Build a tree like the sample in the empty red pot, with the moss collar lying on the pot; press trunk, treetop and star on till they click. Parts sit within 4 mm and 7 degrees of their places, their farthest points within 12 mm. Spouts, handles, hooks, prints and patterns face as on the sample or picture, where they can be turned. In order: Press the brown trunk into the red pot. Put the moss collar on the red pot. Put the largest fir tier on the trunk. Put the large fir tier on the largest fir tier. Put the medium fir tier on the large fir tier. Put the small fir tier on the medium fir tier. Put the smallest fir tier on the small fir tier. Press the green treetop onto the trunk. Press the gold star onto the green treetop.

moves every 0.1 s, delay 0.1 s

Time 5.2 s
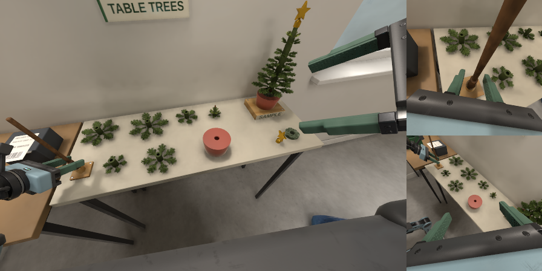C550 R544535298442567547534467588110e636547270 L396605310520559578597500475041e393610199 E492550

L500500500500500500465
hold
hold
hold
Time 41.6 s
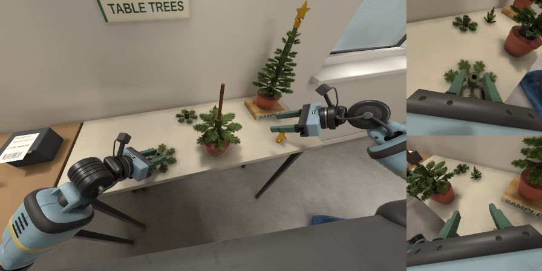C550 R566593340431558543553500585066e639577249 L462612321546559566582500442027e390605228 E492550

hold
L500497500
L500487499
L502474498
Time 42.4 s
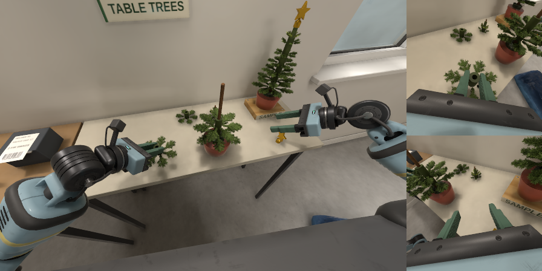C550 R566593340431558543553500585066e639577249 L467593319548559565580500440022e392600240 E492550

L525449498500507500500
L527450499500508500500
L528451501500509500500
L528452502500510500500
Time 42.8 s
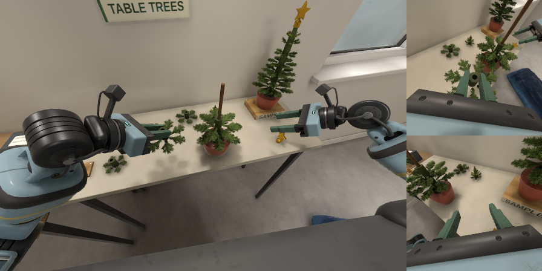C550 R566593340431558543553500585066e639577249 L478571318555559559573500432022e400591260 E492550

L529452503500511500500
L530452504500512499500
L531454506500513499500
L529459506500513500500
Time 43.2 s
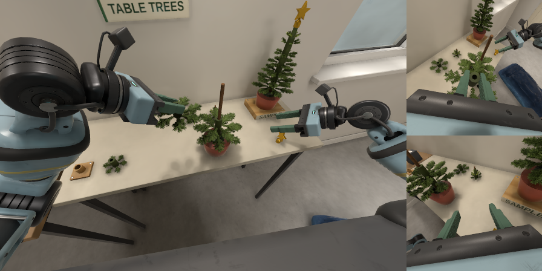C550 R566593340431558543553500585066e639577249 L491550319564559549561500420022e411576276 E492550

L524470506500510500500
L518482505501507499500
L510492503
L503497501500501500500
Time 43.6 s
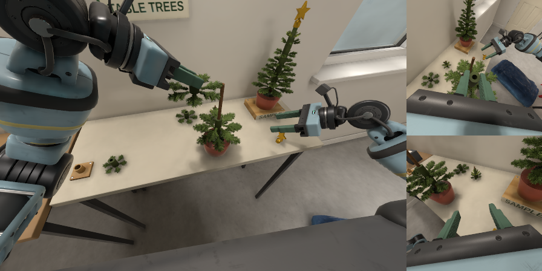C550 R566593340431558543553500585066e638577249 L500539321570559539549500413022e417568282 E492550

hold
hold
L507502506
L516503512
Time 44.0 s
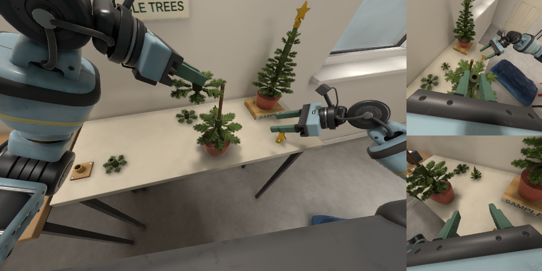C550 R566593340431558543553500585066e639577249 L501539321570559539549500413022e419568283 E492550

L525503518
L530503522
L527503520
L521502515
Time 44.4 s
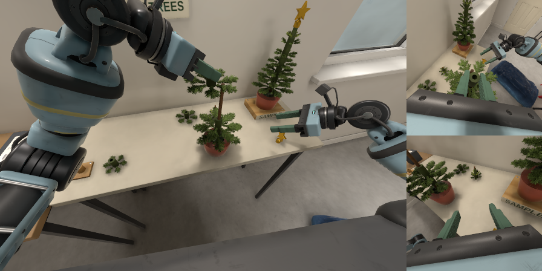C550 R566593340431558543553500585066e638577249 L512540330570560539548500413022e427565286 E492550

L511502508
L504503503
L500505501
L500506500
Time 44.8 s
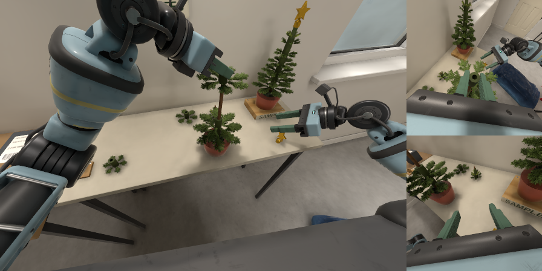C550 R566593340431558543553500585066e639577249 L516541333570559539549500413022e430565286 E492550

L500507499
L500510499
L499517500
L499526500e497521492
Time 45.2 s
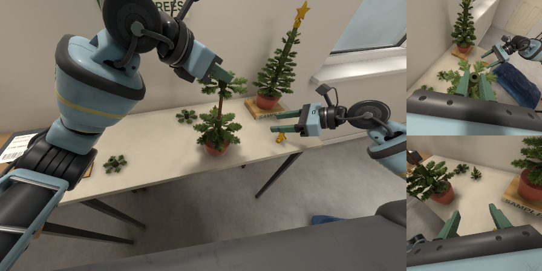C550 R566593340431558543553500585066e639577249 L516545332570559539549500413022e428568285 E492550

L500540500e495531487
L500549500e493534484
L500547500
L500538499
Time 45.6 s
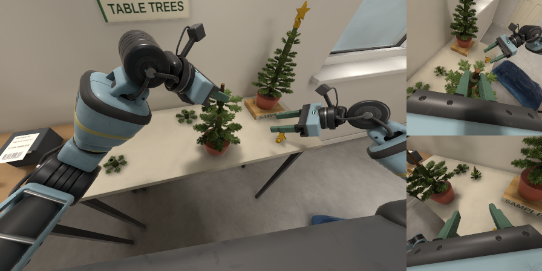C550 R566593339431558543553500585066e639577248 L516563333570559539549500413022e426581279 E492550

L500526499500500500500
L499514500
L499506500
hold
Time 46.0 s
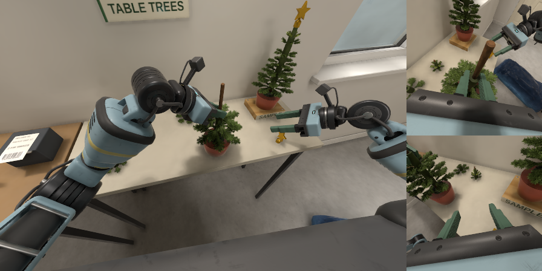C550 R566593340431558543553500585066e639577249 L516572333571559540549500413022e425586276 E492550

hold
L500503500499500501518
hold
L500503500500500500500
